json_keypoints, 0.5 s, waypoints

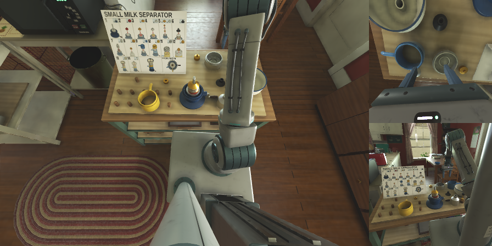R 647 -61 163, -1 0 -100, -21 98 0, 69. Base. Head 3 69. Camera -21 153 678, 36 2 -93, 5 -100 0
{"arm": {"points": [648.5, -60.3, 283.1, 656.5, -104.2, 163.2, 638.2, -17.2, 163.1]}, "base": [0.0, 0.0, 0.000], "head": [0.053, 1.201]}

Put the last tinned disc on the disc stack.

{"arm": {"points": [747.2, -134.6, 184.1, 756.2, -178.6, 64.3, 737.9, -91.6, 64.0]}}
